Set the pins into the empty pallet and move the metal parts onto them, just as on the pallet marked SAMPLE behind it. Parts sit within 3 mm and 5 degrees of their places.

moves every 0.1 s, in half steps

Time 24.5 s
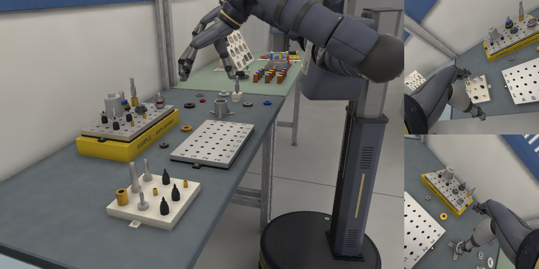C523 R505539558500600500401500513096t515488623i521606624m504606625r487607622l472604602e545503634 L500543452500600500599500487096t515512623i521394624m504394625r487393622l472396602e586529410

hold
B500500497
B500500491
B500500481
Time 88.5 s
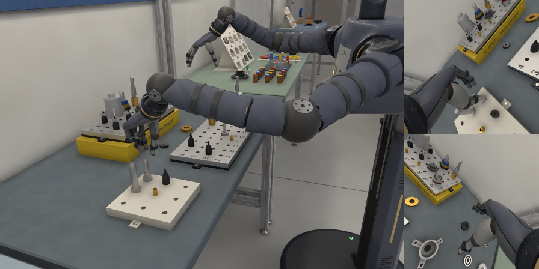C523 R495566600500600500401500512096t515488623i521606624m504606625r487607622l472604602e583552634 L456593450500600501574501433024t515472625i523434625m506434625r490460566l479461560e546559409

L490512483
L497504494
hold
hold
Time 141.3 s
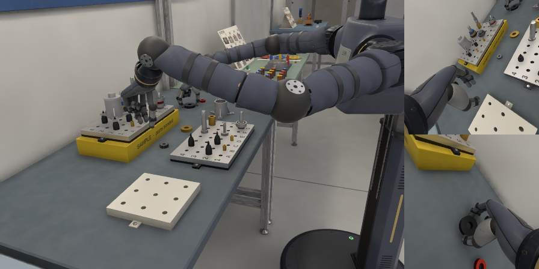C523 R477617622500600500401500487051t515512624i524579625m506578625r490540566l479539559e578553631 L457573454500600500561500421031t515477624i524431625m506430625r490460566l478461559e542550414

Rt501511499i500497500m500498500r500500497l500500497
Rt501512499i500496500m500496500
Ri499494500m500495499r500500497l501500497
Rm500494499r500500497l501501498
Ri499494499l501501498
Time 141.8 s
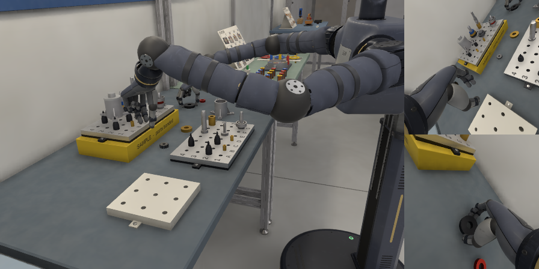C523 R477617622500600500401500487048t515515624i524578626m506578625r490540562l479540556e579553631 L457573454500600500561500421031t515477624i524431625m506430625r490460566l478461559e542550414

Rr500500497l500500498
Rt501511499r500501497l500500498
R501500499
R503490494r500501498l500501498
R504474483
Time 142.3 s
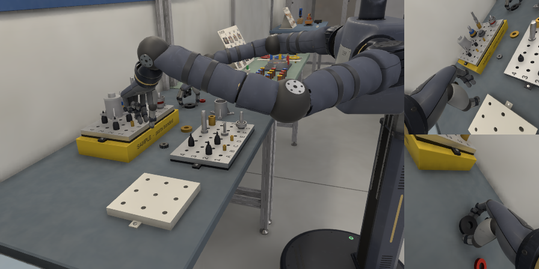C523 R477617621500600500401500487048t515515624i524578625m506578625r490541559l479540553e579553632 L457573454500600500561500421031t515477624i524431625m506430625r490460566l478461559e542550414

R506460456
R512454430r500501498l500501499
R515456413
R517462409e497478500
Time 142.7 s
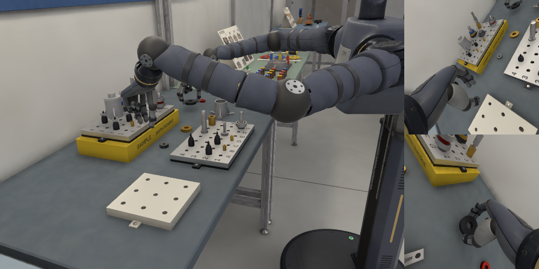C523 R480608608500600500401500487048t515515624i524578625m506578625r490542556l478542551e580549633 L457573454500600500561500421031t515477624i524431625m506430625r490460566l478461559e542550414

R517464406t500511499r500502499e490474495
R516466404
R517466403
R519466405
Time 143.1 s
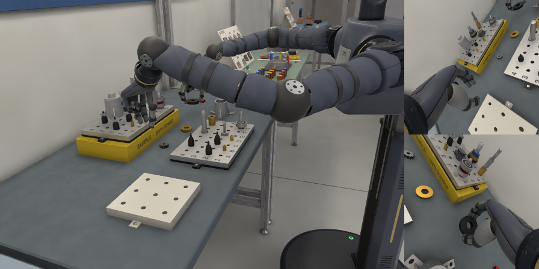C523 R484601586500600500401500487048t515515625i524578625m506578625r490543556l478542551e577545631 L457573454500600500561500421031t515477624i524431625m506430625r490460566l478461559e542550414

R517464406
R517466406e467482473
R516466404e465482470
R516466404e462484464
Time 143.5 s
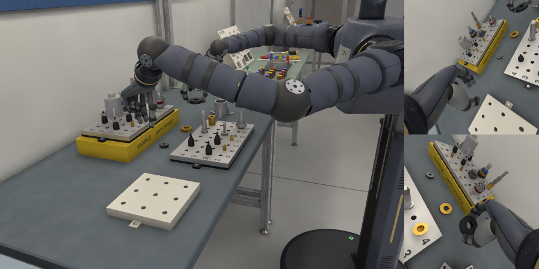C523 R487593566500600500401500487048t515515625i524578625m506578625r490543556l478542551e570541625 L457573454500600500561500421031t515477624i524431625m506430625r490460566l478461559e542550414

R519466405e461482460 Le501500499
R519466405e461478454
R519468405e460480450
R517470406e461484449
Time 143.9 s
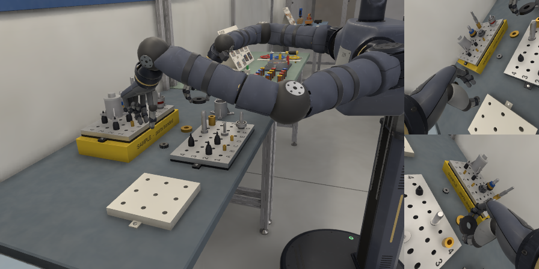C523 R491586545500600500401500487048t515515625i524578625m506578625r490543556l478542551e561537615 L457573454500600500561500421031t515477624i524431625m506430625r490460566l478461559e542550414

R516484410e462488443
R515502421e467496446
R509512451
R505518479
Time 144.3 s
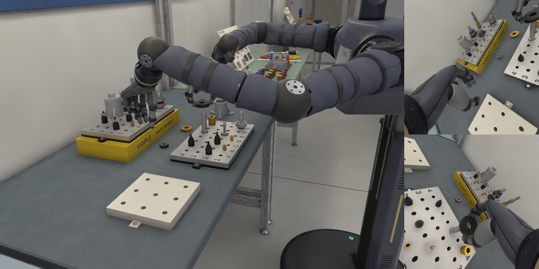C523 R494586528500600501401500487048t515515625i524578625m506578625r490543556l478542551e554536605 L457573453500600500561500421031t515477624i524431625m506430625r490460566l478461559e542550413

R503514494
hold
hold
hold
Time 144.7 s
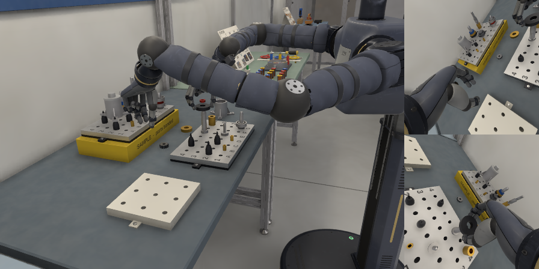C523 R495588527500600500401500487048t515515625i524578625m506578625r490543556l478542551e554537604 L457573454500600500561500421031t515477624i524431625m506430625r490460566l478461559e542550414

R501506501
R503512503
R504516502501500499500
R503520500
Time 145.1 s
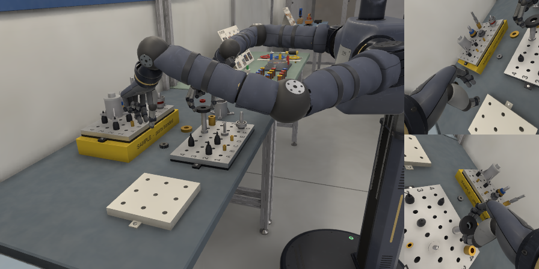C523 R495590528501600501401501487048t515515625i524578625m506578625r490543556l478542551e554538604 L457573454500600500561500421031t515477624i524431625m506430625r490460566l478461559e542550414

R500530500
R500540500
R500548500
R500550500
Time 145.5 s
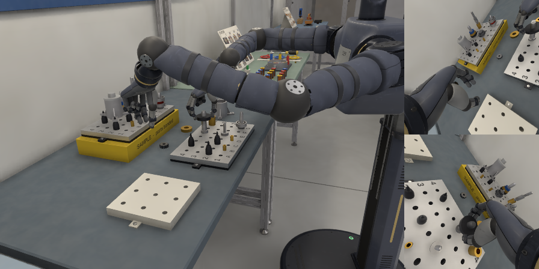C523 R495599528501600501401501487048t515515625i524578625m506578625r490543556l478542551e554543604 L457573454500600500561500421031t515477624i524431625m506430625r490460566l478461559e542550413

R500546500e499522496
R501542499t501508499i500496500m500496499e499516496
R503530500t500503500i500499500m500499500
R501516501t500499500i500501500m500501500
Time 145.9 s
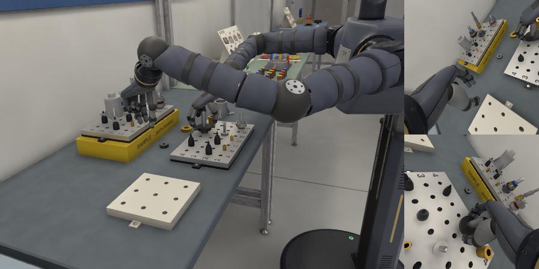C523 R495608527501600501401501487049t515514625i524578625m506578625r490543556l478542551e554548603 L457573454500600500561500421031t515477624i524431625m506430625r490460566l478461559e542550413

Rt500498500i500502500m500502500
Rt500497500i500504500m500504500
R500500500t500496500i500504500m500505500
Rt500495500i500505500m500505500r500498504l501498502
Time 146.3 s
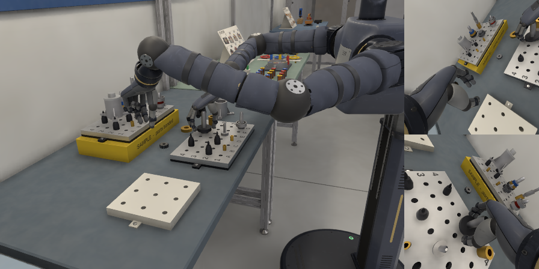C523 R495609528501600501401501487056t515511625i524582625m506582625r490543556l478542551e554548603 L457573454500600500561500421031t515477624i524431625m506430625r490460566l478461559e542550413

Rl500499503
R501496499t500498500m500502500r500498507l500498505
R501480499r500500504l500499503
R500458500r500500502l500500502
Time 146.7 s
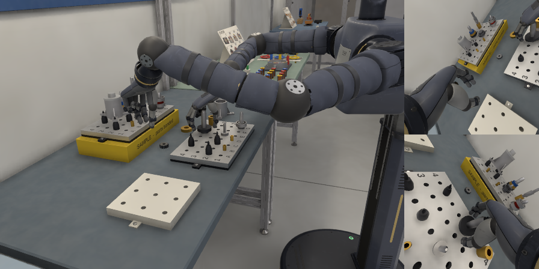C523 R495607527501600501401501487063t515507625i524585625m506586625r490541562l478540556e554547603 L457573454500600500561500421031t515477624i524431625m506430625r490460566l478461559e542550413

R500430500r500500502l501500502
R500414506t500503500i500496500m500496500r500499504l501499504e504452507 Le499500501
R500426533500498500500t500511500i500489500m500489500l501499503e517458531
R500452562500496500500e531478552
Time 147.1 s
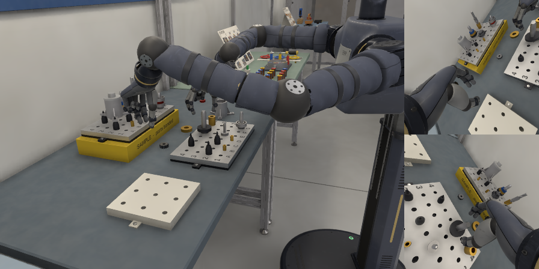C523 R495591530500600501401501487055t515511625i524581626m506581625r490540566l479539559e555539606 L457573453500600500561500421031t515477624i524431625m506430625r490460566l478461559e542549414

R500484586500494500500t500504500i500495500m500495500e544496566
R499508600500492500500t500503500i500498500m500498500e551502568
R498518602500492500500i500498500m500498500
R498518602500494500500t500507499i499495499m500496499r500500498l500501498
